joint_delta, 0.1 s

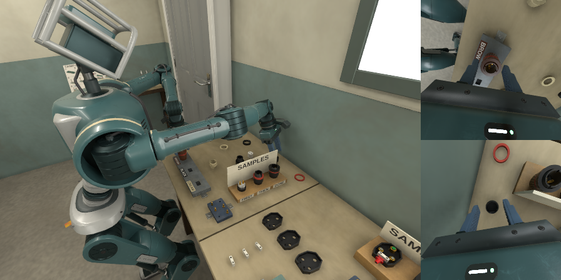R joints 92 4 -113 44 -92 78 -78, 642 -132 63, 18 -30 -94, -87 -50 -1, 52. L joints 98 33 -108 136 -96 75 25, 277 93 73, 0 -1 -100, 98 21 0, 52. Torso joints 332. Base. Camera 103 -684 598, 33 79 -53, 90 -43 -8

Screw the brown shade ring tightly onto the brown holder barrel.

R495498498497498496501500 L483500504498485507768500 T505 B500500500
